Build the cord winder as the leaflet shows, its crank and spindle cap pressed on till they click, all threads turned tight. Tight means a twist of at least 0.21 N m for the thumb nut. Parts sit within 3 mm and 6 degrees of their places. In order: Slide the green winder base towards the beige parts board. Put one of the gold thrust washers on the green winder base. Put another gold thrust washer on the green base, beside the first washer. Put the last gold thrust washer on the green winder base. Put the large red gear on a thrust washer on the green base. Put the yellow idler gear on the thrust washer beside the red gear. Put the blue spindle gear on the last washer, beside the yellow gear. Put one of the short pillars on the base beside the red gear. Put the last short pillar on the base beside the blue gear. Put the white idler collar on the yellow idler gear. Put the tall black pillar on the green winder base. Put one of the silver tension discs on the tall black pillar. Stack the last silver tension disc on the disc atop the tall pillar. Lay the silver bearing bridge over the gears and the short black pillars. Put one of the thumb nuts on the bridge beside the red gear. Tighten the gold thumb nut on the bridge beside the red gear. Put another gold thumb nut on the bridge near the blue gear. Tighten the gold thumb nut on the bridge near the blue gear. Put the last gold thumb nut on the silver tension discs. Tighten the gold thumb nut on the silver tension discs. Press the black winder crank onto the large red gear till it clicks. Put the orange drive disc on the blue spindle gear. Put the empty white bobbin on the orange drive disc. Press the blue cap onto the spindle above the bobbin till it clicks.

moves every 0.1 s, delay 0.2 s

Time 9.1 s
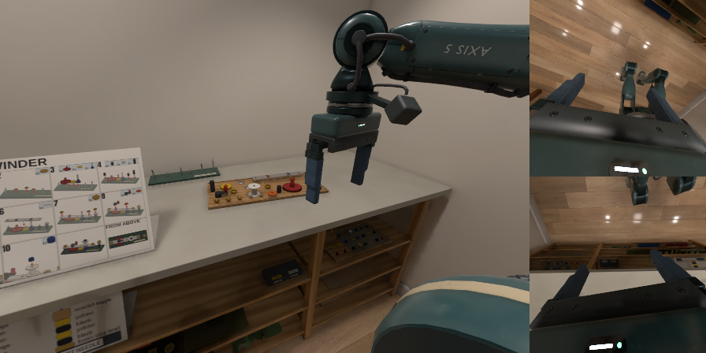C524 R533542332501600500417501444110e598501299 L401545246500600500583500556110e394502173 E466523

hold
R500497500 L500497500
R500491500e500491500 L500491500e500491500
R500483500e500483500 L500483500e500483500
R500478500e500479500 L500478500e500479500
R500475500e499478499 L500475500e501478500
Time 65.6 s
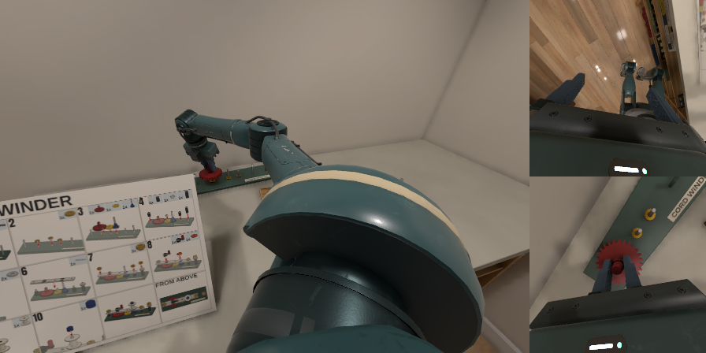C535 R452607422512595528592500460021e503550361 L407542193500600500542500591110e440498126 E434534

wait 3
R500501502
R500502503
R500503502
R499503501
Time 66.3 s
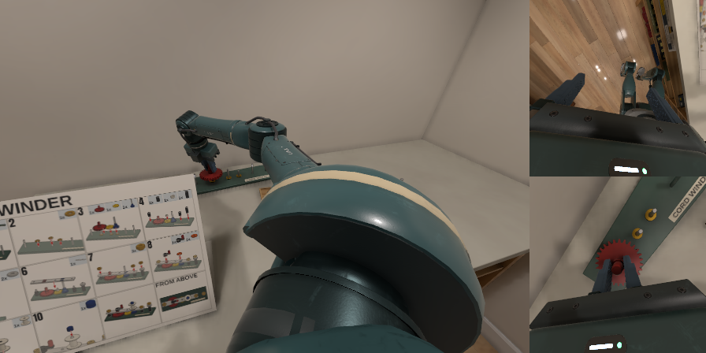C535 R452607423512595528592500460021e502550360 L407542193500600500542500591110e440498126 E434534

R499503500
R500504500
R501505500
R500506500
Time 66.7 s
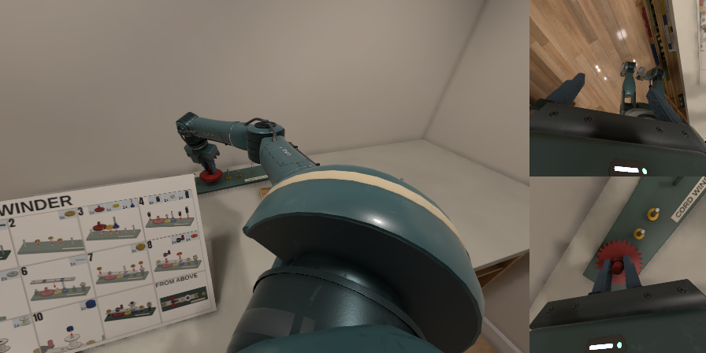C534 R452609423513595528592500460021e502550360 L407542193500600500542500591110e440498126 E434534

R500506500
R500507500
R500508500
R500507500
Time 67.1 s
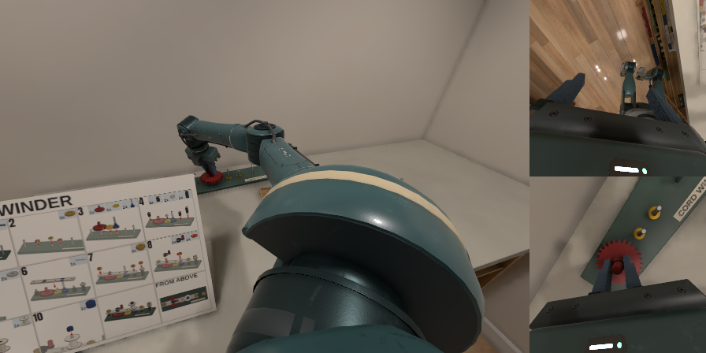C535 R452612423512595528592500460021e502552360 L407542193500600500542500591110e440498126 E434534

R500506500
R500504500
hold
R500502500
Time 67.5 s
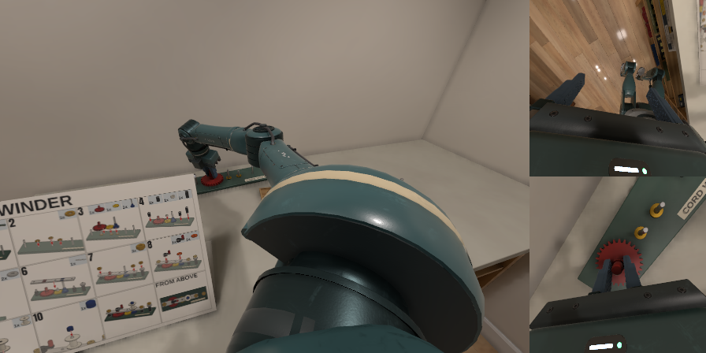C534 R452614423512595529592500460021e501553360 L407542193500600501542500591110e440498127 E434534

hold
hold
R500503500500500500510
R500503500500500500509
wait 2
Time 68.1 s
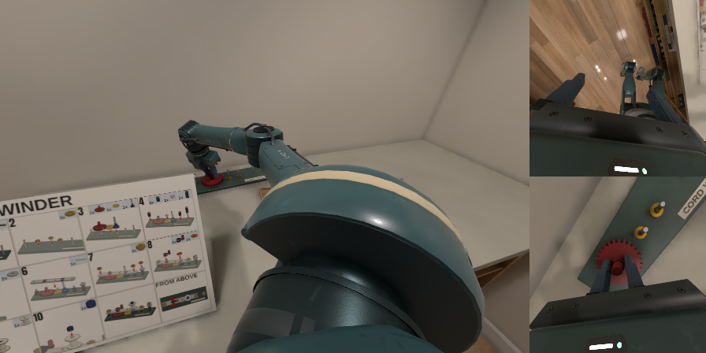C535 R452615423513595529592500460030e501553360 L407542193500600500542500591110e440498126 E434534

R500494500
R500485500
R502475500
R506467498
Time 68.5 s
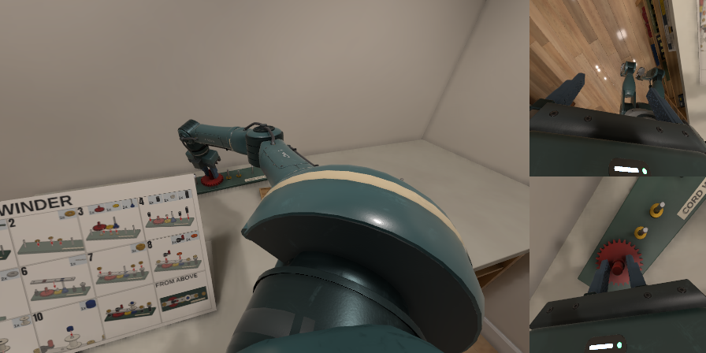C535 R451612423512595529592500460030e502552360 L407542193500600500542500591110e440498126 E434534

R516470494500499500505
R530480489
R542491485500499500500
R551499481500499500500
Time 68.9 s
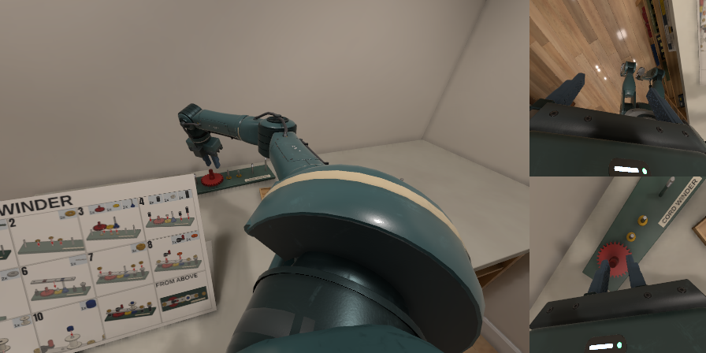C534 R459600420512595529592500461035e514547362 L407542193500600500542500591110e440498126 E434534

R556503478500499500500
R558505477500498500500
R557505477
R557505478499499499500
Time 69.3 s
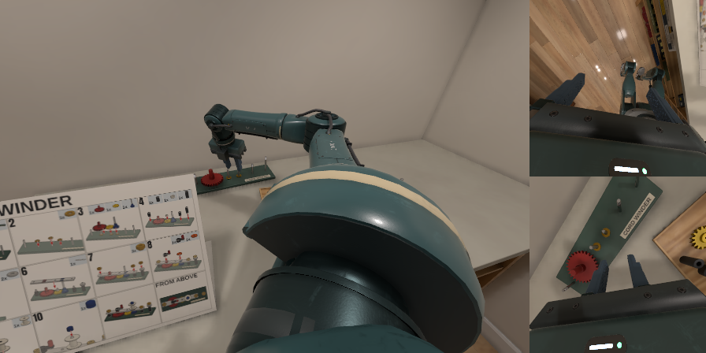C535 R482601410511595530593501463035e542545359 L407542193500600500542500591110e440498126 E434534

R557505478499499499500
R558506477499498499500e551490469
R551508479e543494469
R542512483500499500500
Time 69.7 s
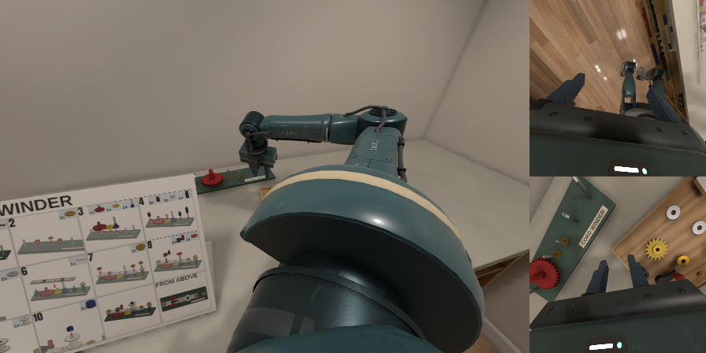C535 R508603399511595530594500465035e566540348 L407542193500600500542500591110e440498126 E434534

R530515489
R516518494
R506517498
R502512499
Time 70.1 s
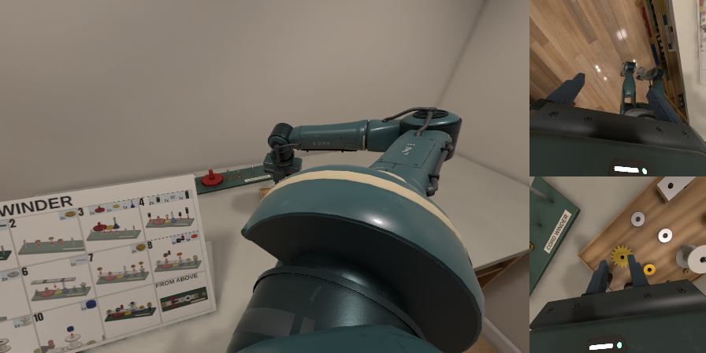C534 R521611393510595530594500466035e575538339 L407542193500600500542500591110e440498126 E434534

R500506500
hold
hold
R500500500
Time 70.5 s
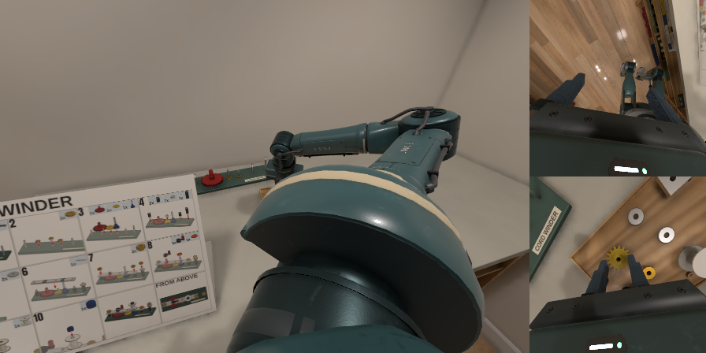C535 R521613393511595530594500466035e575537339 L407542193500600500542500591110e440498126 E434534

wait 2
R501503501
R501507503
R501510503
R502512503500500500493
R501510502
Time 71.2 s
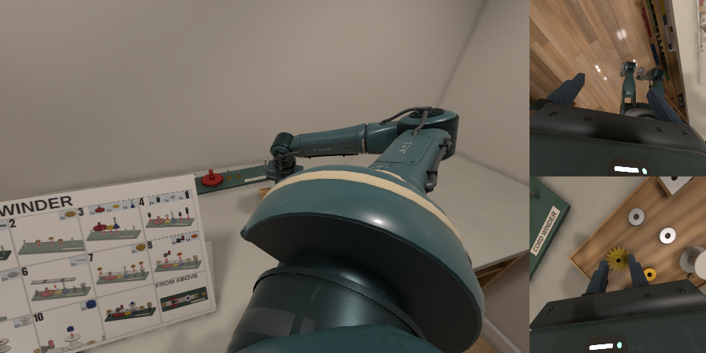C535 R522616394511595530594500466035e574538340 L407542193500600500542500591110e440498126 E434534

R500507500500500500476
R500504499
hold
hold
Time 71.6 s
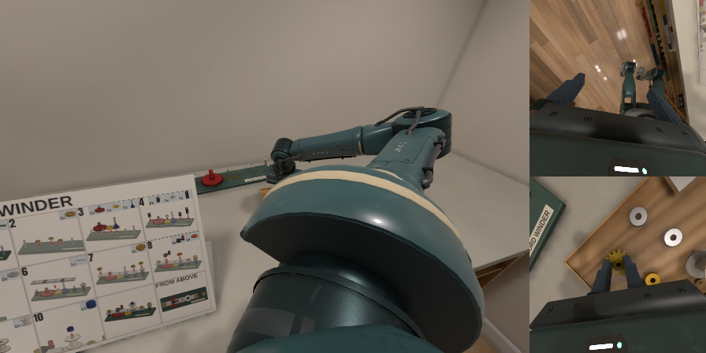C534 R522619395511595530594500466021e573538341 L407542193500600500542500591110e440498126 E434534

R500500500
R500492500
R500480500e505501495
R499467500e507501493
R496461503e504499496
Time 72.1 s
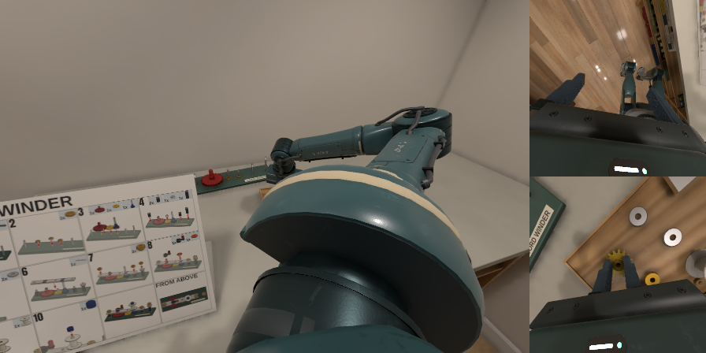C535 R522614395511595530594500466021e574538340 L407542193500600500542500591110e440498126 E434534

R484467509e491502509
R471478516e478507521
R458489525
R449497530500500500500
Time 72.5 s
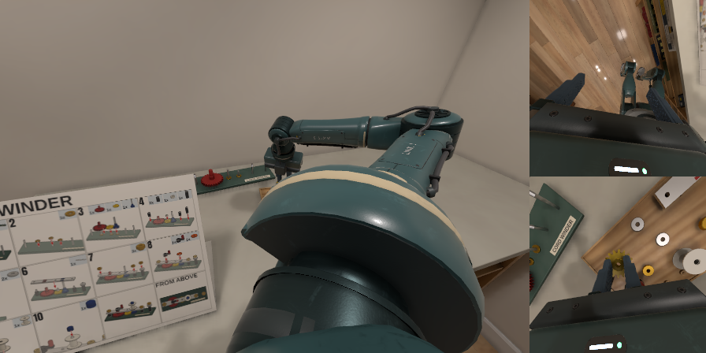C534 R515600399511595529594500466021e571539343 L407542193500600500542500591110e440498126 E434534

R445500531
R444501531500500501500
R444501532
R446501531
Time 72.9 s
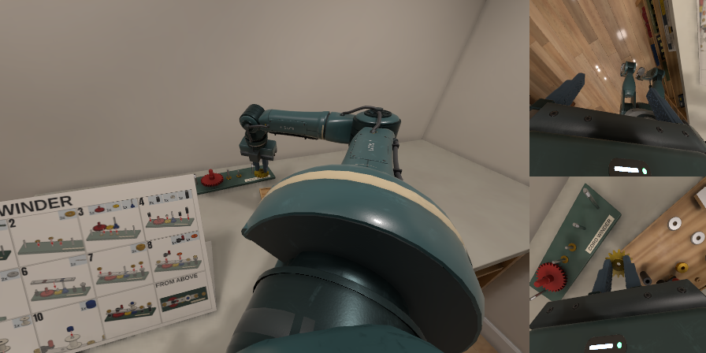C535 R495599411511595529594499466021e548543357 L407542193500600500542500591110e440498126 E434534

R450502528
R459503524501500500500e446504505
R474506515e463501502
R487508508
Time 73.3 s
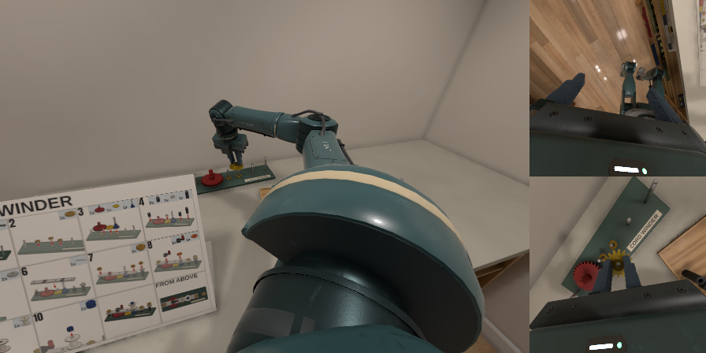C535 R472600425511595528594500466021e522547362 L407542193500600500542500591110e440498126 E434534

R495509504
R499507502
R500504501
hold
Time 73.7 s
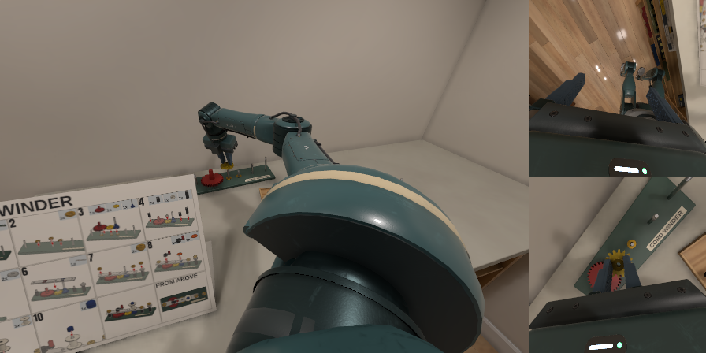C535 R467604428511595529594500466021e516548362 L407542193500600500542500591110e440498126 E434534

hold
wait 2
R501502499500495500500
R501503499500490500500
R501504500500493500500
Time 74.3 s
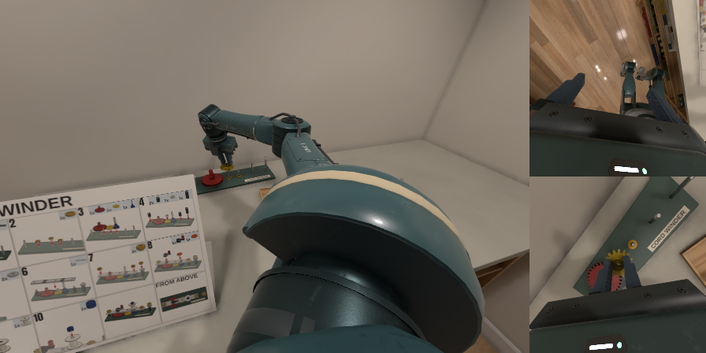C535 R467604428510595530594500467021e517548362 L407542193500600500542500591110e440498126 E434534

R500504500
R500504500
R500504500
R500504500
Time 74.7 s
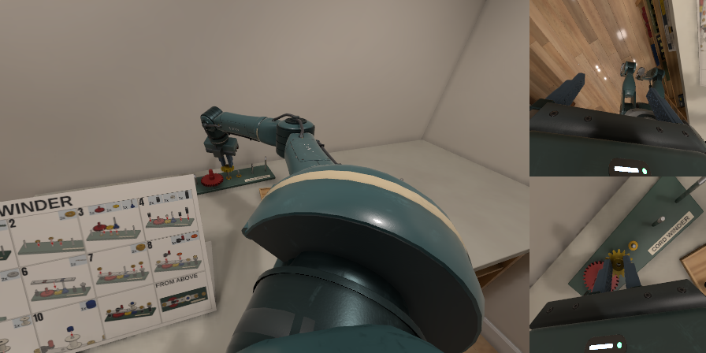C535 R467606428508595530597500475021e519549362 L407542193500600500542500591110e440498126 E434534

R500505500
R500507500
R500509500
R500512500
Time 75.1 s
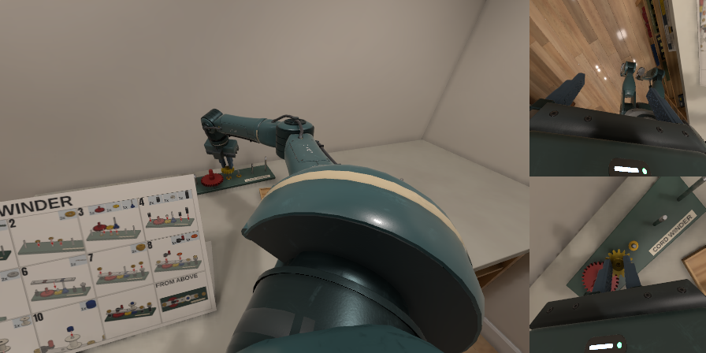C535 R467608428508595530597500475021e518550362 L407542193500600500542500591110e440498126 E434534

R500514500
R500512500
R500509499
R500507499
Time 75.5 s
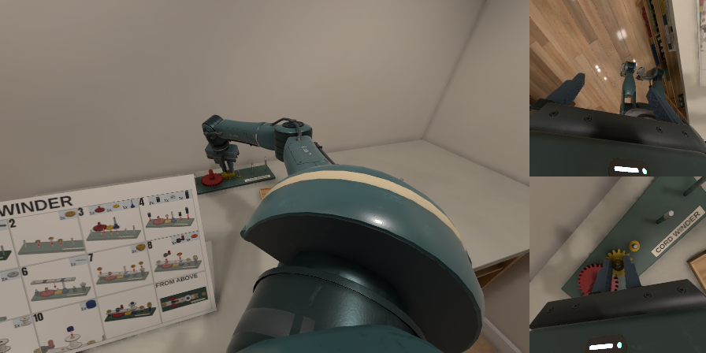C535 R467613428508595530597500475021e518551362 L407542193500600500542500591110e440498126 E434534

R500504500
R500502500
hold
hold
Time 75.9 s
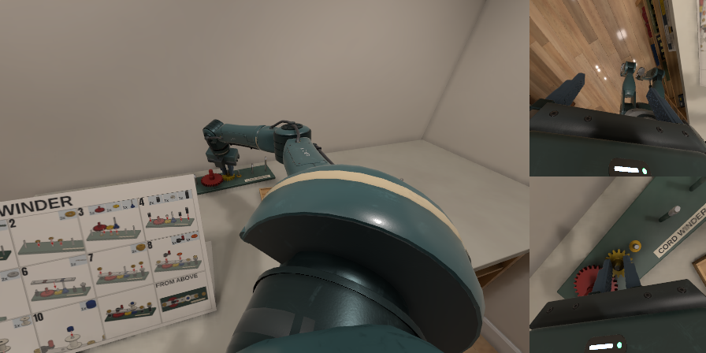C534 R467615428508595531597500475021e517552362 L407542193500600501542500591110e440498127 E434534

R500502500499499500510
R500502500499499500509
hold
hold
R500495499
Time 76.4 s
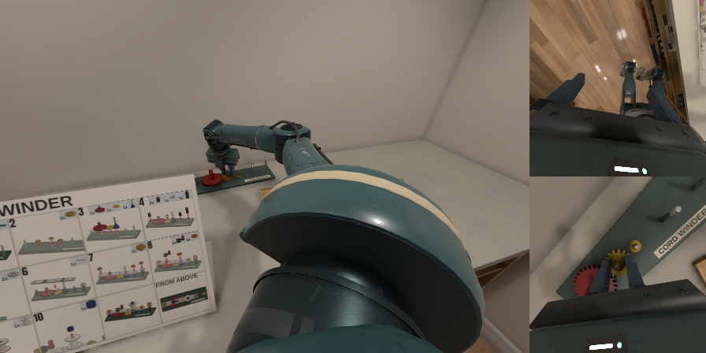C535 R467616428508595530597500476030e517552362 L407542193500600500542500591110e440498126 E434534

R500488500
R501480500
R504473500
R514473498500501500505
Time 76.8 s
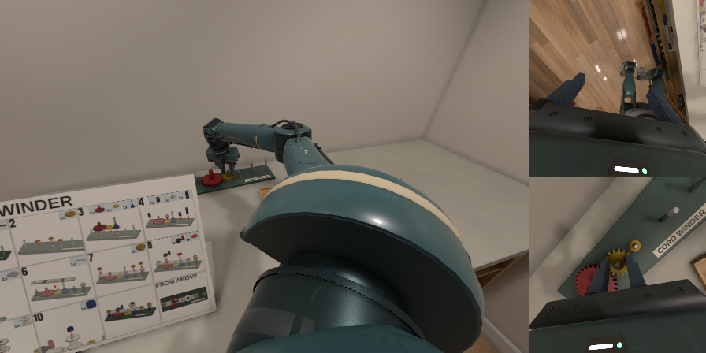C535 R467612428508595530597500476030e518551362 L407542193500600500542500591110e440498126 E434534

R528478495
R542485492501501500500
R554492490
R561495488500501500500
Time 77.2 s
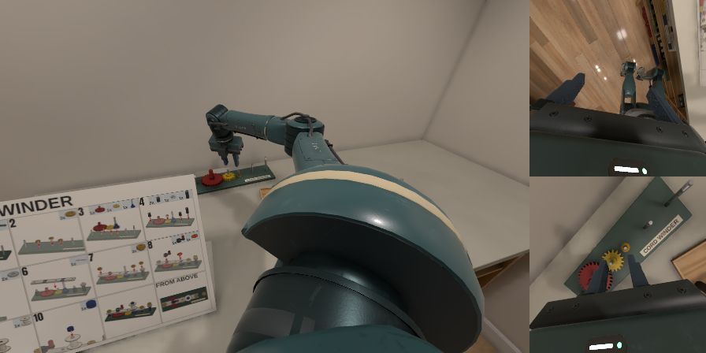C535 R476602426508595530597500475035e532547362 L407542193500600500542500591110e440498126 E434534

R562496488
R562496488499501500500
R563496487e549491474
R563496487500502499500
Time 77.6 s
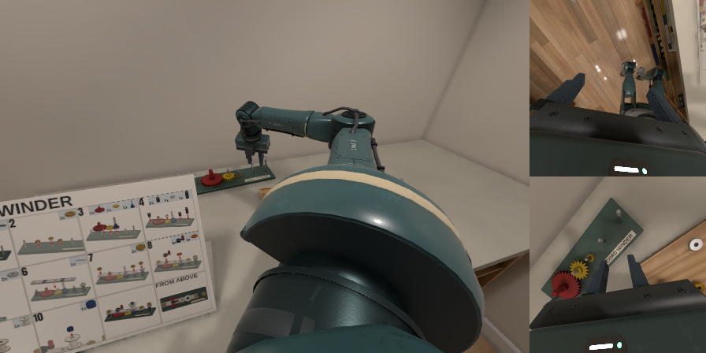C535 R506599419508595530596500473035e556541353 L407542193500600500542500591110e440498126 E434534

R561497488
R563496488
R563495488500501500500e533494466
R562496488e530497464
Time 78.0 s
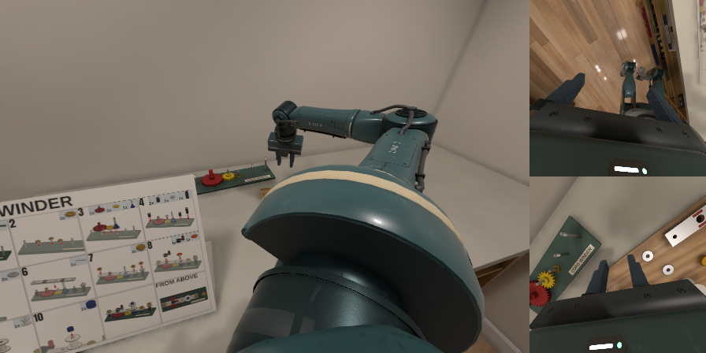C535 R530598414509595530596500472035e575537339 L407542193500600500542500591110e440498126 E434534

R562496487499501500500e525497466
R563495487499502499500e522499466
R562495488500502500500
R562496488
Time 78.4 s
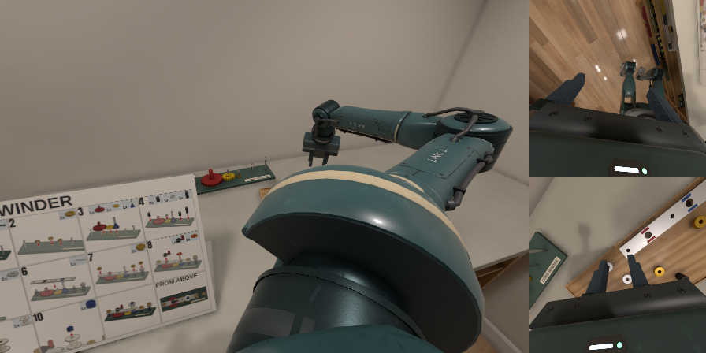C535 R562596407509595529595500470035e587536323 L407542193500600500542500591110e440498126 E434534

R562495488500501500500e512501474
R563495488e510504476
R562496487500501499500e508505479
R561496487500502499500
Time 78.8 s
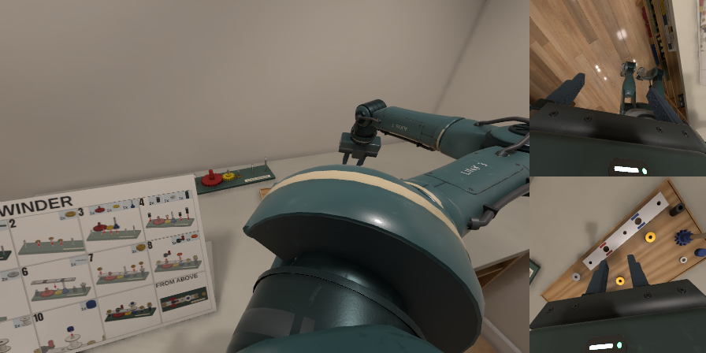C535 R586594401509595529595501468035e593537311 L407542193500600500542500591110e440498126 E434534

R559497488
R550500490500501500500
R537503493
R522506496
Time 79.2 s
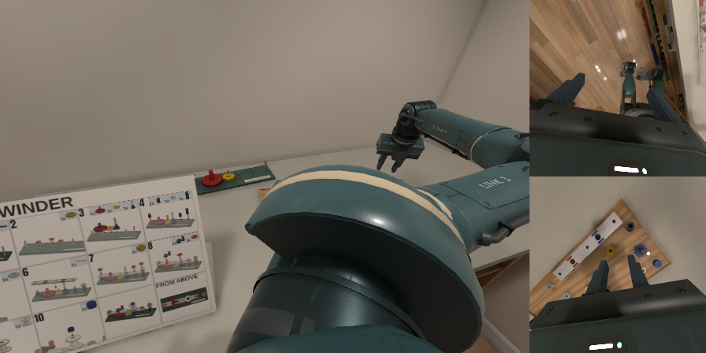C534 R612593395510595529594500466035e594539306 L407543193500600501542499591110e440499126 E434534

R509507499
R502506500
hold
hold
